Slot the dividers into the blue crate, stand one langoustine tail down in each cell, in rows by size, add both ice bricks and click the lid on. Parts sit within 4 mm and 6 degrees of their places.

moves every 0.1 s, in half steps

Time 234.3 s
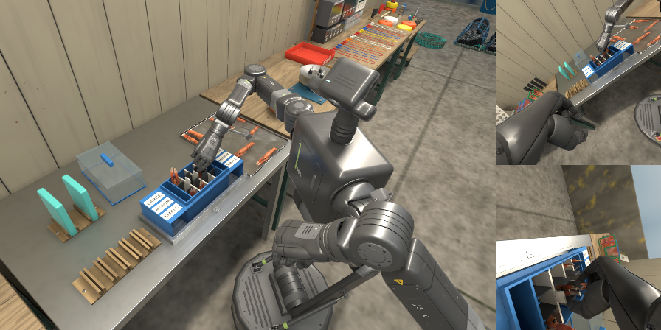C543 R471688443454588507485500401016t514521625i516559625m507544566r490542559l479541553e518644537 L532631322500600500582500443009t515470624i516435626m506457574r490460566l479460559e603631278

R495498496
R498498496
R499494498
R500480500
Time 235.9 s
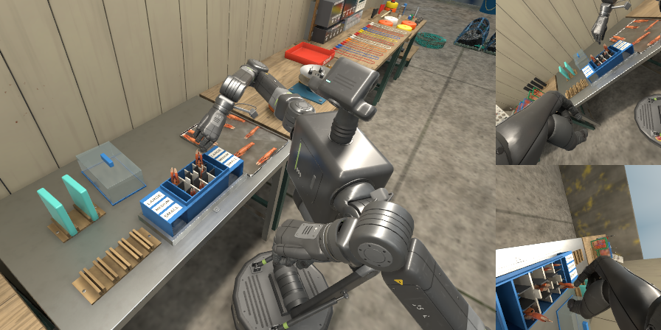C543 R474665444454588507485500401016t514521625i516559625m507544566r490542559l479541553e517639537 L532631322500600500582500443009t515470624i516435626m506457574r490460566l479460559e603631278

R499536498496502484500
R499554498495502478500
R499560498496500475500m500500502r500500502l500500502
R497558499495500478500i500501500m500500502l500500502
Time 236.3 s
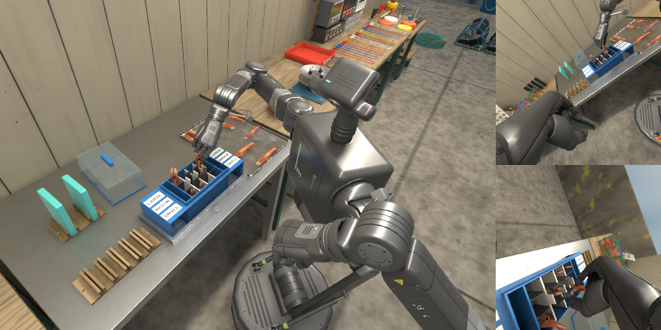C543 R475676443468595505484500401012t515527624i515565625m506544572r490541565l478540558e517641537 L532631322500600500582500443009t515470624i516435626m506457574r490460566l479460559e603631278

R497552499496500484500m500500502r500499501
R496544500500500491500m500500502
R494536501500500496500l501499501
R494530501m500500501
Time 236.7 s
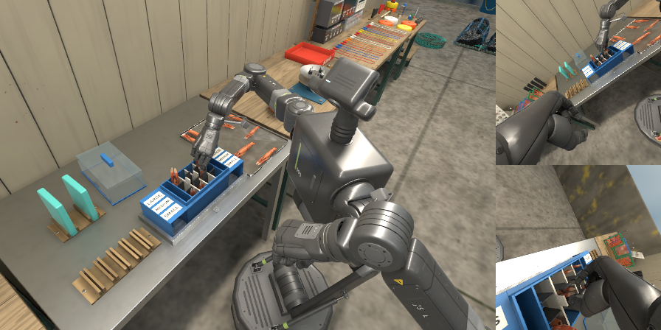C543 R474685443474597504484500401012t515527624i515566625m506544574r490540566l479539559e517643537 L532631322500600500582500443009t515470624i516435626m506457574r490460566l479460559e603631278

R494528501
R496518500
hold
hold
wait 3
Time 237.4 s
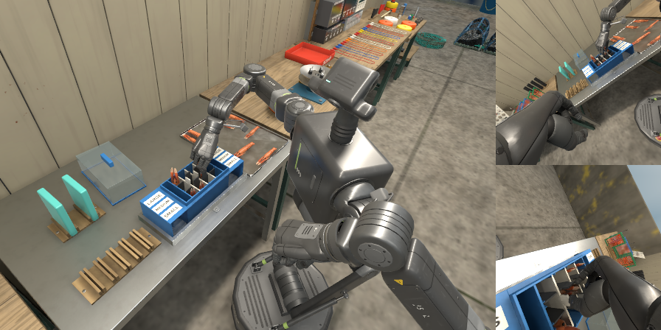C543 R474688443474597504484500401012t515527624i515566625m506544574r490540566l479539560e517644537 L532631322500600500582500443009t515470624i516435626m506457574r490460566l479460559e603631278

R498498501
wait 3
R499498498t500504500i500495500
hold
Ri500495500
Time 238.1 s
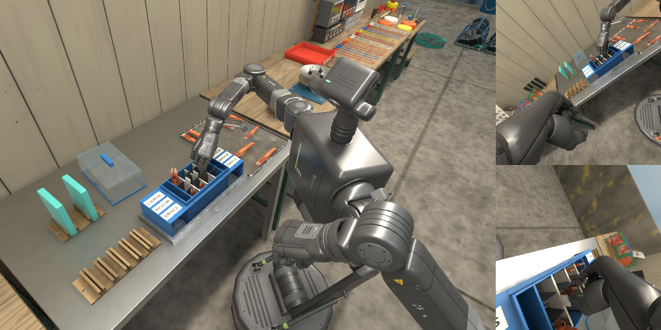C543 R474688443474597504484500401007t515531624i515562626m506544574r490540566l479539560e517644537 L532631322500600500582500443009t515470624i516435626m506457574r490460566l479460559e603631278

R498500501t500503500i500495500
Rt500503500i500495500
Rt500501500i500498500
Rt501502500i501497499m500500499r500501499l500500499
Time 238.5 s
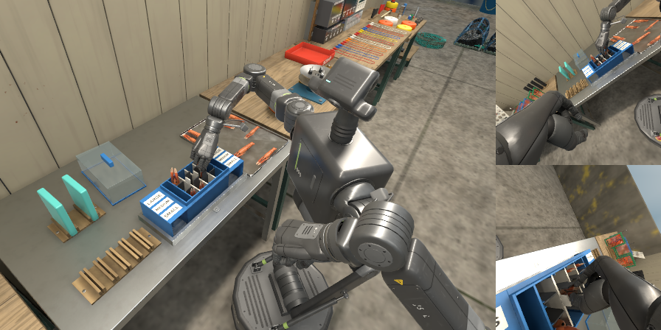C543 R474688443474597504484500401005t515531624i516559626m506544574r490540566l479539560e517644537 L532631322500600500582500443009t515470624i516435626m506457574r490460566l479460559e603631278

Rt501502499m500500498r500501498l500500498
R494500501499500498500t501504499i501496499m500500497
R487500505498500492500r500500498l500501498
R480500506498500487500
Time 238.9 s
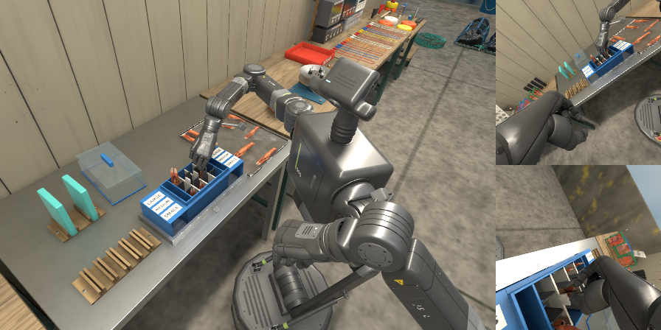C543 R472688444477597503484499401005t515531624i516558626m506544571r490541564l479540557e517644537 L532631322500600500582500443009t515470624i516435626m506457574r490460566l479460559e603631278

R480500506498500487500
R484500504497500490500
hold
hold
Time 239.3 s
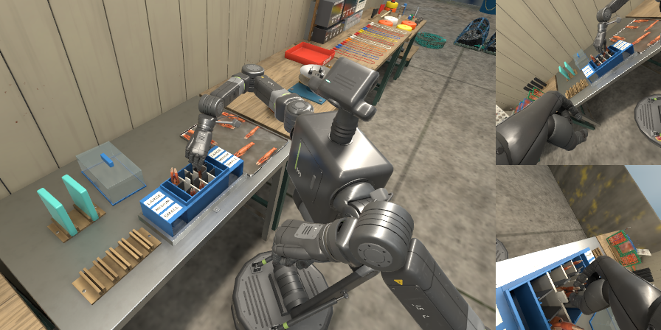C543 R470688444483598502484499401005t515531624i516558626m506544571r490540563l479540557e515644536 L532631322500600500582500443009t515470624i516435626m506457574r490460566l479460559e603631278

R498502501
hold
Rt500498500i500499500
Rt500497500i500499500
Rt501497500i500499500
Rt501496501i500500499
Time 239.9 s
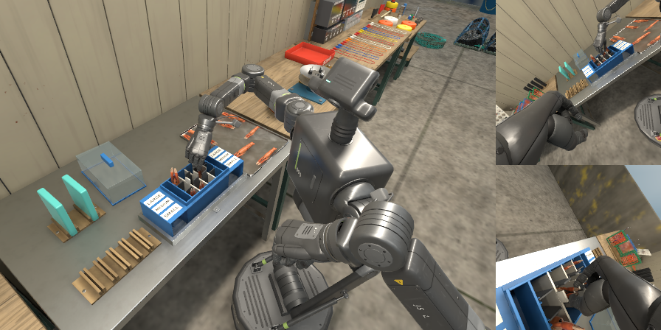C543 R470688444483598502484499401007t515528624i516558626m506544571r490540563l479540557e515644536 L532631322500600500582500443009t515470624i516435626m506457574r490460566l479460559e603631278

Rt500496500i500501500
Ri500501500
hold
Rt499497500
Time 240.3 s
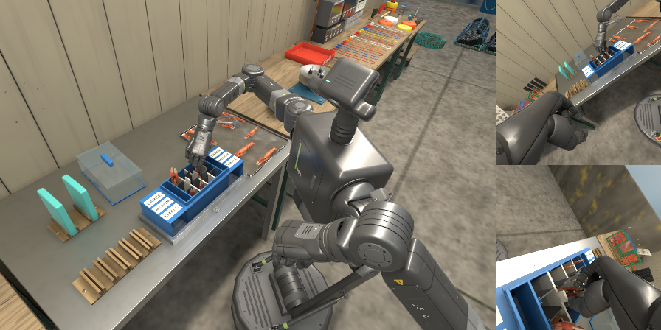C543 R470688444483598502484499401011t515525624i516559626m506544571r490540563l479540557e515644536 L532631322500600500582500443009t515470624i516435626m506457574r490460566l479460559e603631278

Rt499497500
Rt499497500
Rt499498500
hold
hold
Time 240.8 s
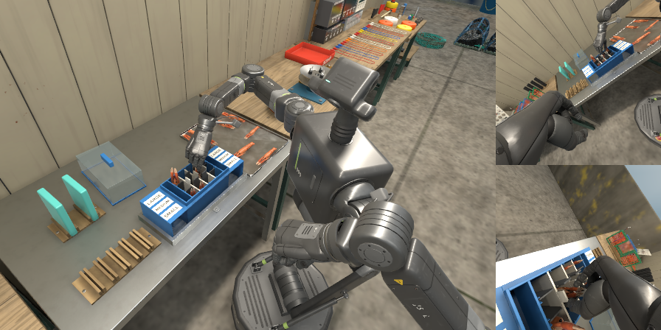C543 R470688444483598502484499401015t514521624i516559626m506544571r490540563l479540557e515644536 L532631322500600500582500443009t515470624i516435626m506457574r490460566l479460559e603631278

R499498498t500499500
R498498496
R498498496
R498498496
R498498496
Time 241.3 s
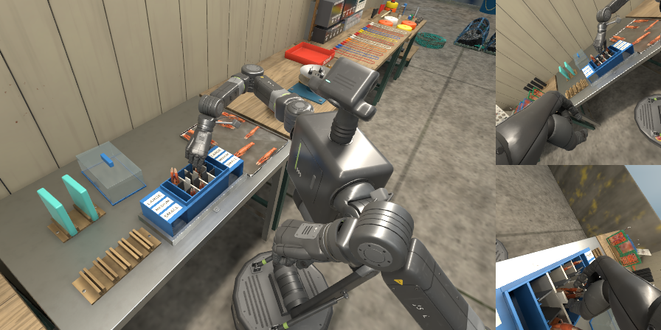C543 R470688444483598502484499401015t514521624i516559626m506544571r490540563l479540557e515644536 L532631322500600500582500443009t515470624i516435626m506457574r490460566l479460559e603631278

R498498496
R497498495
hold
R498498496
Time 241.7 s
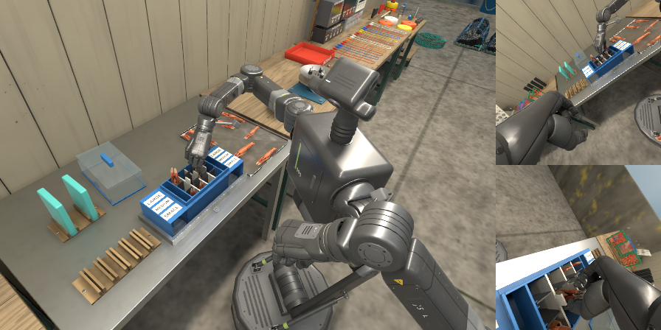C543 R470688443483598502484499401015t514521624i516559626m506544571r490540563l479540557e514644535 L532631322500600500582500443009t515470624i516435626m506457574r490460566l479460559e603631278

R499494498
R500478500
R499458503
R496438505e497482499
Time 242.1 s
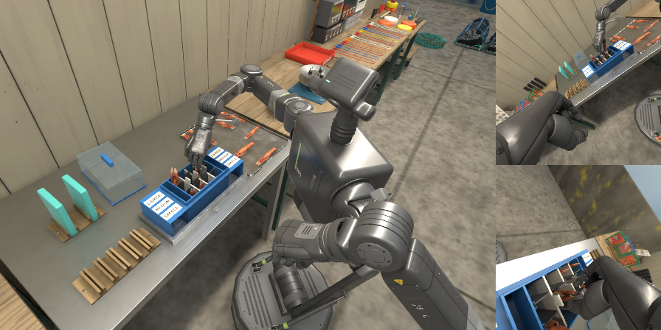C543 R470684443483598502484499401015t514521624i516559626m506544571r490540563l479540557e514643535 L532631322500600500582500443009t515470624i516435626m506457574r490460566l479460559e603631278

R492428506502500499500e491478496
R492436506
R496454505
R497472504
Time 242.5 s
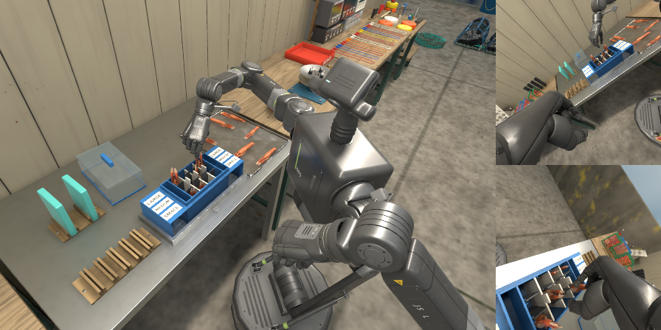C543 R469671444483598502484500401015t514521624i516559626m506544571r490540563l479540557e512640534 L532631322500600500582500443009t515470624i516435626m506457574r490460566l479460559e602631278

hold
R498498501
hold
hold
R497516499502500508500t501507500i499507500m500500502r500500502l500500502
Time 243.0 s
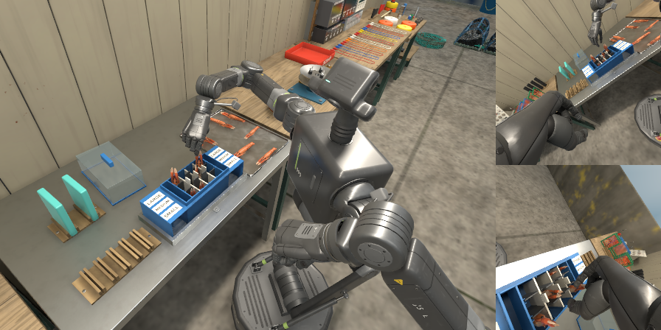C543 R469670444483599502484500401015t514521624i516559626m506544571r490540563l479540557e512640534 L532631322500600500582500443009t515470624i516435626m506457574r490460566l479460559e602631278

R496532500505500518500
R496550502505500527500m500500502r500500502
R496556502504500529500m500500502l500499501
R498554501504498525500r500500501
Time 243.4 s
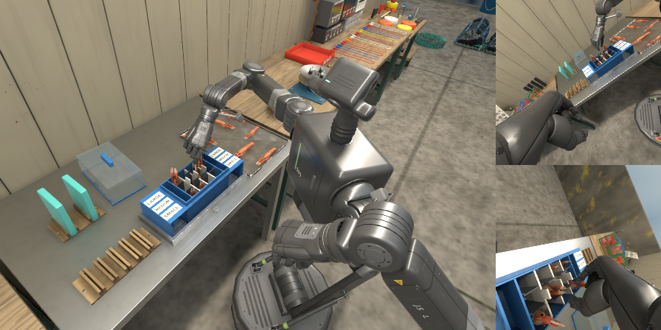C543 R468678444467594505484500401012t515527624i515565626m506544574r490540565l478540559e516642536 L532631322500600500582500443009t515470624i516435626m506457574r490460566l479460559e602631278

R497548499504498516500
R497540499502500508500
R497534499
R498520501
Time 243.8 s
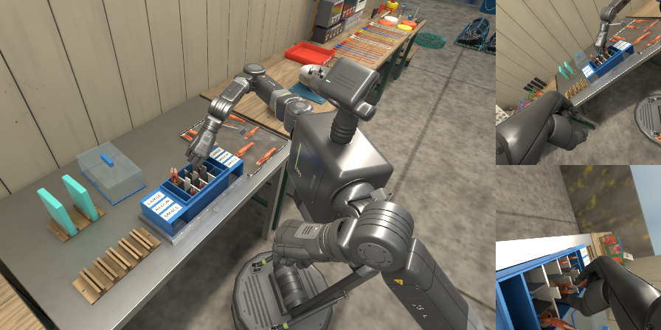C543 R467687444460591507485500401012t515528624i515565626m506544574r490540566l478539559e517644537 L532631322500600500582500443009t515470624i516435626m506457574r490460566l479460559e603631278

hold
hold
hold
Rt500505500i500494500
hold
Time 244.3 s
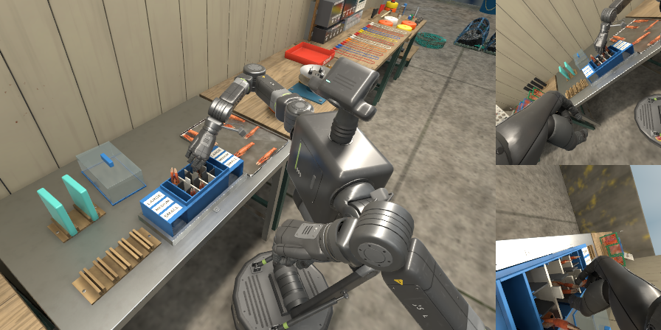C543 R467688444460591507484500401011t515528624i515565626m506544574r490540566l478539559e517644537 L532631322500600500582500443009t515470624i516435626m506457574r490460566l479460559e602631278

Rt500505500i500493500
Rt500505500i501493500
Rt500503499i501495498m500500499r500500499
Ri501496498m500500498r500500498l501500499
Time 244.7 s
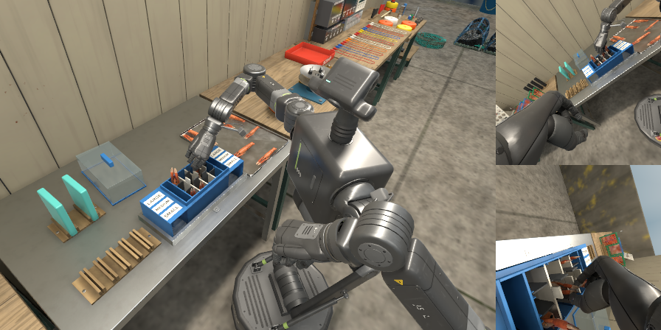C543 R467688444460591507484500401005t515532625i516559627m506544574r490540566l478539559e517644537 L532631322500600500582500443009t515470624i516435626m506457574r490460566l479460559e603631278

Rm500500497r500500497l501501498
Ri500498499
hold
hold
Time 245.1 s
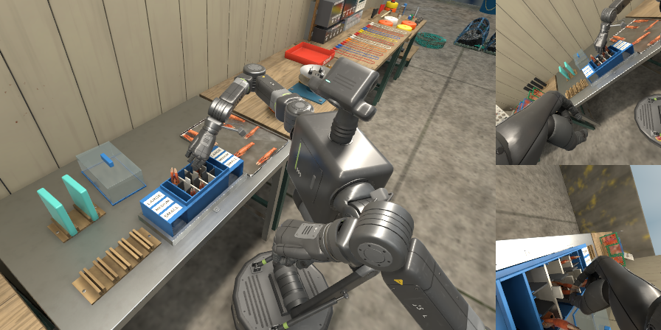C543 R467688444460591507484500401006t515531624i516560625m506544572r490540563l479540557e517644537 L532631322500600500582500443009t515470624i516435626m506457574r490460566l479460559e602631278

Rt501505499i501495499m500500498r500501498l500500499
Rt501506499m500500497l500500498
R500488500i501494498m500500497r500500497l500500498
R504476498499500503500m500500497r500501498l500500498
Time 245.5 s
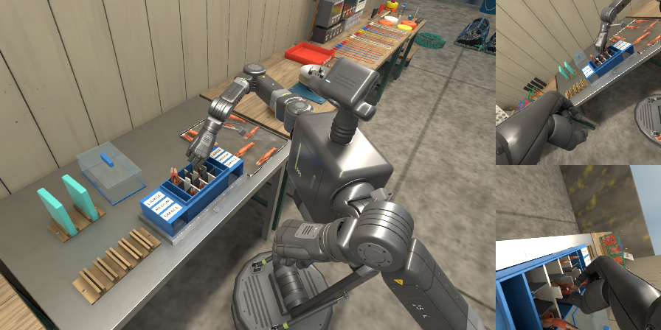C543 R467687444460591507484500401005t515532625i516559625m506544569r490541561l479540555e517644537 L532631322500600500582500443009t515470624i516435626m506457574r490460566l479460559e602631278

R506468499500500504500t500506498r500501498
R506468499500500504500
R506470499500500504500
R507468501500500504500
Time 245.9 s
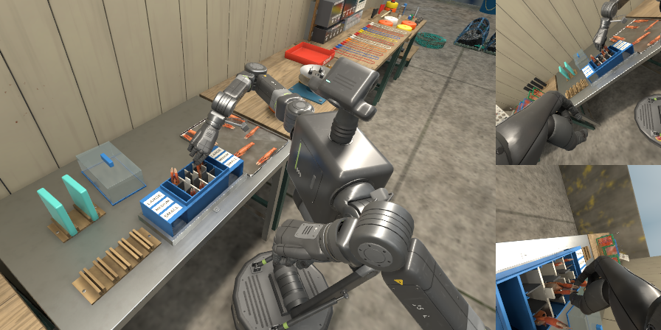C543 R469680444457590506484500401005t515532624i516559625m506544567r490542559l479540554e518643537 L532631322500600500582500443009t515470624i516435626m506457574r490460566l479460559e602631278

R507460501502500504500
R506446499502500504500
R504430498
R502418499501500502500
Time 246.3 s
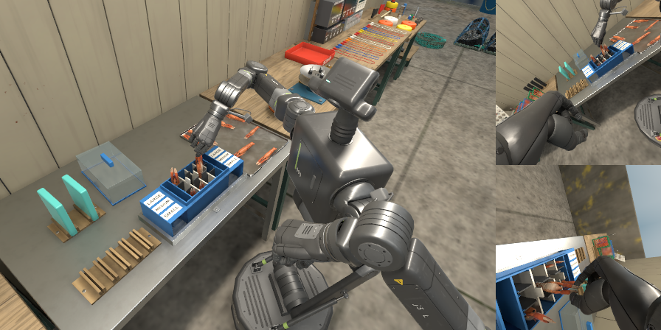C543 R470669444455589507484500401005t515532624i516559625m506544567r490542559l479540554e517641537 L532631322500600500582500443009t515470624i516435626m506457574r490460566l479460559e602631278

R502412499501500502500e484474490 Le500500500
R500412500
R500426500
R500446500500500500500
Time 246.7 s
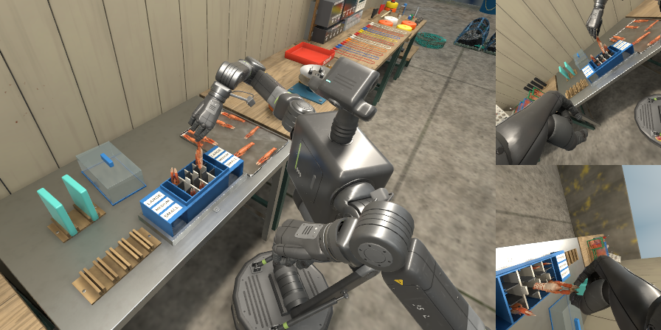C543 R471653444454588507485500401005t515532624i516559625m506544567r490542559l479540554e514636535 L532631322500600500582500443009t515470624i516435626m506457574r490460566l479460559e603631278

R500470500
hold
hold
hold
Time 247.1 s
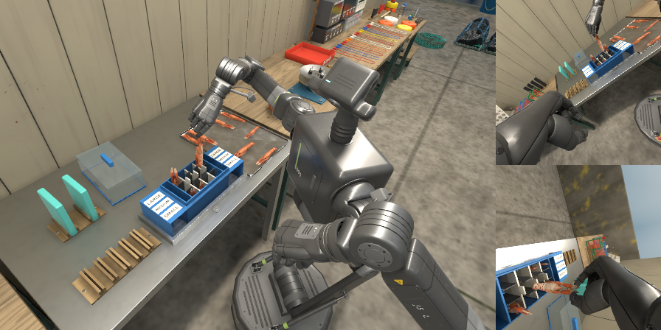C543 R471650444454588507485500401005t515532624i516559625m506544567r490542559l479540554e512635534 L532631322500600500582500443009t515470624i516435626m506457574r490460566l479460559e603631278

hold
Rt502506499m500500499l500501499
R496500500
hold
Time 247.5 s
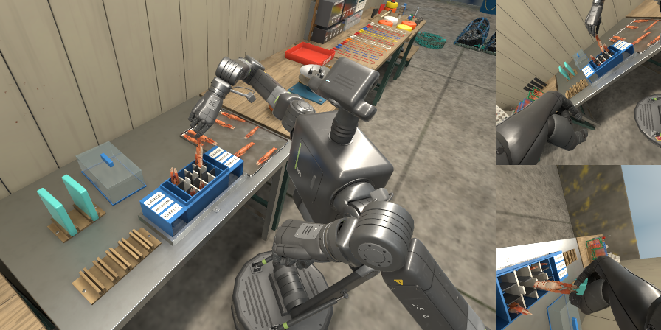C543 R471650444454588507484500401005t516532624i516559625m506544567r490542559l478541554e512635534 L532631322500600500582500443009t515470624i516435626m506457574r490460566l479460559e603631278

hold
hold
R500522500502500504500
R497548499505500504500
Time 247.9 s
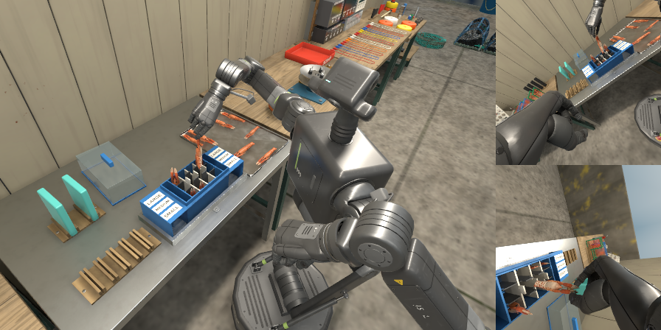C543 R470651444453588508484500401005t516532624i516559625m506544567r490542559l478541554e513635534 L532631322500600500582500443009t515470624i516435626m506457574r490460566l479460559e603631278

R498572501
R498580501
R498586501
R498588501
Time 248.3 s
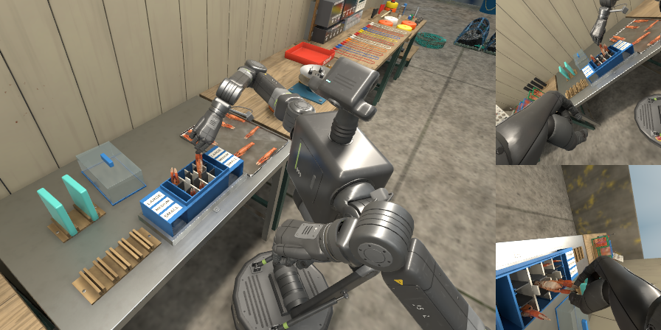C543 R470670444452587509484502401005t516532624i516559625m506544567r490542559l478541554e516640536 L532631322500600500582500443009t515470624i516435626m506457574r490460566l479460559e603631278

R500586500
R500580500t500507498i501495499
R497566499
R497548499
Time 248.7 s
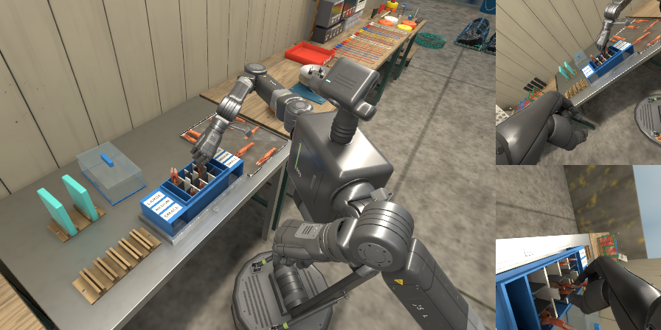C543 R470685444452587509484502401005t516532624i516560626m506544566r490542559l478541554e518643538 L532631322500600500582500443009t515470624i516435626m506457574r490460566l479460559e603631278

R498526501
hold
hold
hold
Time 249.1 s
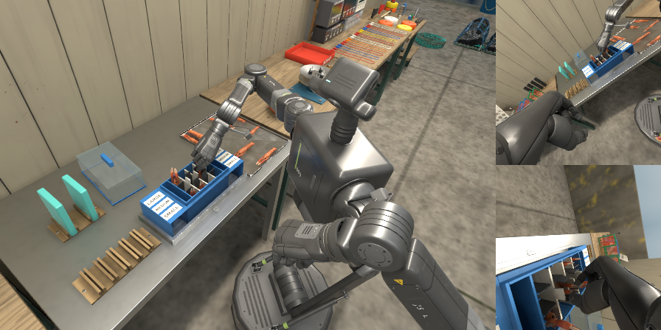C543 R470687444452587509484502401004t516533624i516560626m506544566r490542559l478541554e519644538 L532631322500600500582500443009t515470624i516435626m506457574r490460566l479460559e603631278

hold
hold
R497496499
hold
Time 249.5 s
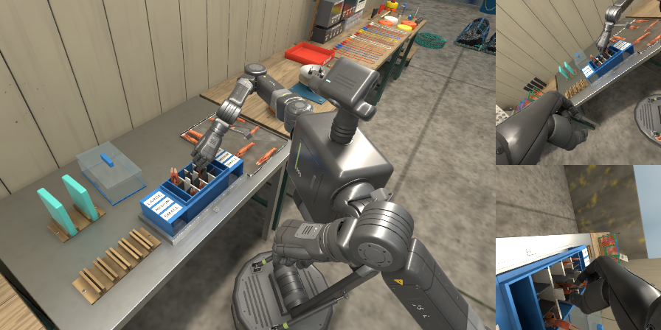C543 R470687444452587509484502401004t516533624i516560626m506544566r490542559l478541554e518644538 L532631322500600500582500443009t515470624i516435626m506457574r490460566l479460559e603631278

hold
R498500501
hold
hold
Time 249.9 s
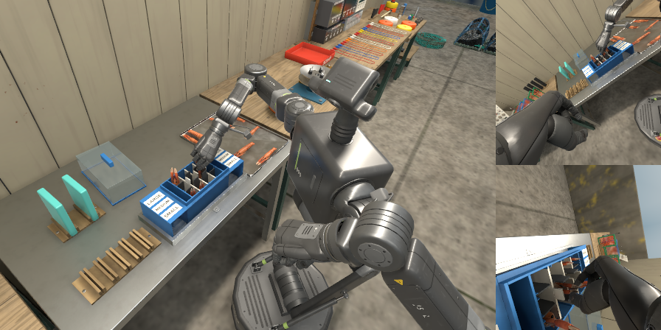C543 R470687444452587509484502401004t516533624i516560626m506544566r490542559l478541554e518644538 L532631322500600500582500443009t515470624i516435626m506457574r490460566l479460559e603631278

R498502501
R498504501503500501500
R498506501
R499506498500500500500
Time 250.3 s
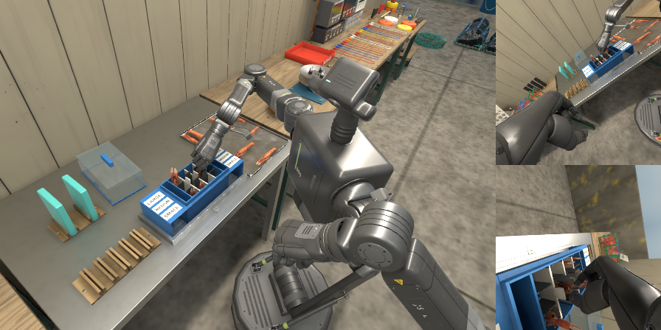C543 R470688444452587510484503401004t516533624i516560626m506544566r490542559l478541554e518644537 L532631322500600500582500443009t515470624i516435626m506457574r490460566l479460559e603631278

hold
hold
hold
Rt500496500i500499500l501500500
R498500501i500499500
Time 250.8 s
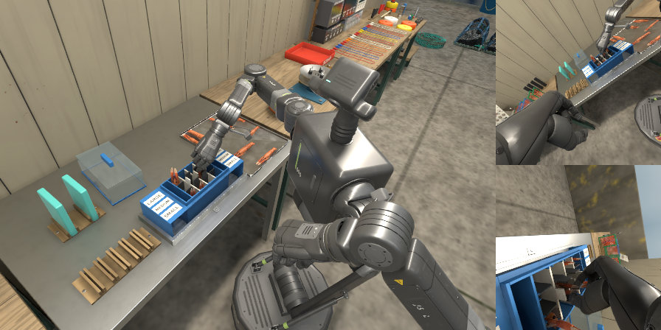C543 R470688444452587510484502401006t515531624i516560626m506544566r490542559l479541554e518644537 L532631322500600500582500443009t515470624i516435626m506457574r490460566l479460559e603631278

Rt501495501i500499500
Rt501494501i500501500
Rt500495501i500501500
Rt499497500
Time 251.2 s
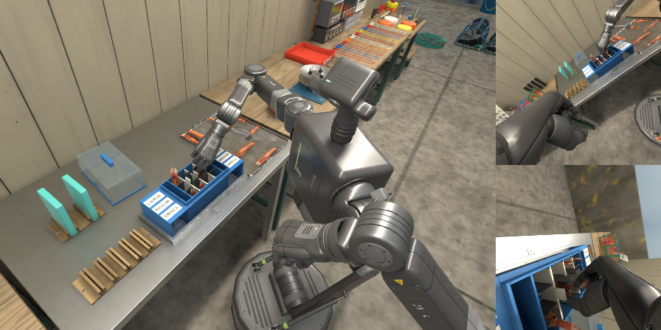C543 R470688444452587510484502401013t516524625i516560626m506544566r490542559l479541554e518644538 L532631322500600500582500443009t515470624i516435626m506457574r490460566l479460559e603631278

Rt498497500
hold
Rt499497500
hold
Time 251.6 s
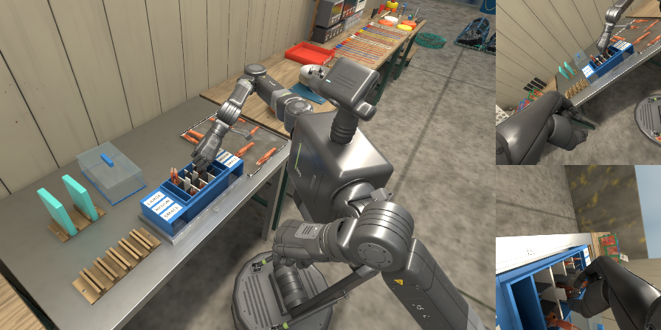C543 R470688444452587510484502401015t514522625i516560626m506544566r490542559l479541554e518644538 L532631322500600500582500443009t515470624i516435626m506457574r490460566l479460559e603631278

hold
hold
hold
R497500499
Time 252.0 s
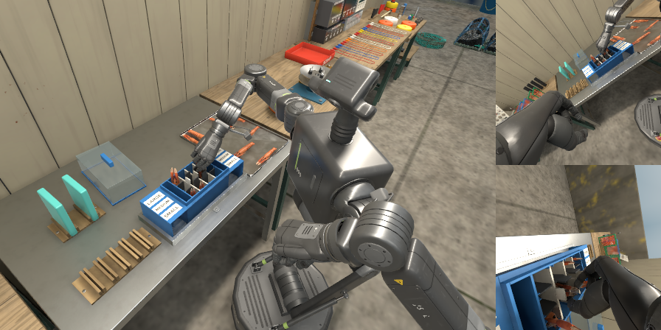C543 R470688444452587510484502401016t514521625i516560626m506544566r490542559l479541554e518644538 L532631322500600500582500443009t515470624i516435626m506457574r490460566l479460559e603631278

hold
R498500496
R498500496
R497500495
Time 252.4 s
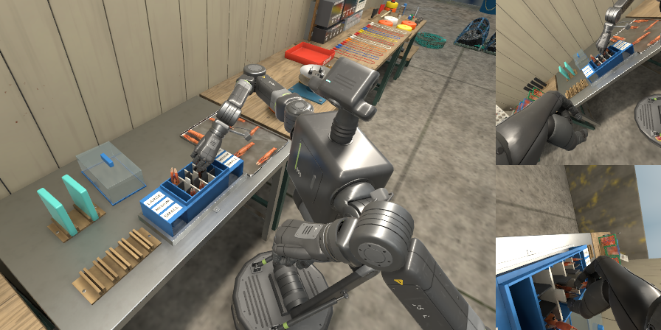C543 R470688444452587510484502401016t514521625i516560626m506544566r490542559l479541554e518644537 L532631322500600500582500443009t515470624i516435626m506457574r490460566l479460559e603631278

R497498495
R497498495
R497498495
hold
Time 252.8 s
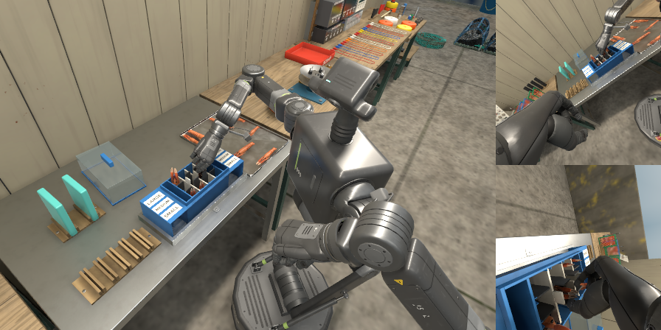C543 R470688442452587510484502401016t514521625i516560626m506544566r490542559l479541554e516645536 L532631322500600500582500443009t515470624i516435626m506457574r490460566l479460559e603631278

R498494501
R501474502499500498500
R502452504498500496500
R505430504495500487500
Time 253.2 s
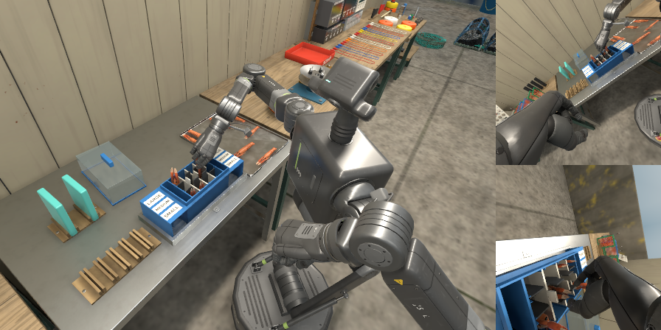C543 R470682443453588509484502401016t514521625i516560626m506544566r490542559l479541554e516643537 L532631322500600500582500443009t515470624i516435626m506457574r490460566l479460559e603631278

R508418507494502479500
R510424506494500479500e494478496
R507444505495500482500e492480497
R504468503
